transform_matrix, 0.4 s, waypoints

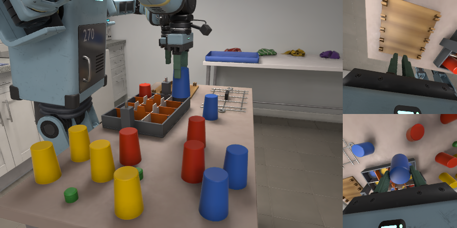R 430 -166 209, 0 0 -100, -26 -97 0, 53. L 331 334 155, 0 0 -100, -18 -98 0, 13. Base. Camera 483 -964 386, -10 92 -37, 99 10 -1
right matrix: 0.966 -0.259 0.005 0.430 -0.259 -0.966 -0.005 -0.166 0.006 0.003 -1.000 0.209; gripper: 0.053
left matrix: 0.984 -0.175 -0.001 0.331 -0.175 -0.984 -0.005 0.334 0.000 0.005 -1.000 0.155; gripper: 0.013
base: 0.000 0.000 0.000

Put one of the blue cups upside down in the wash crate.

right matrix: 0.966 -0.259 0.000 0.318 -0.259 -0.966 0.002 -0.062 0.000 -0.002 -1.000 0.187; gripper: 0.049
left matrix: 0.984 -0.176 0.000 0.332 -0.176 -0.984 -0.005 0.334 0.001 0.005 -1.000 0.155
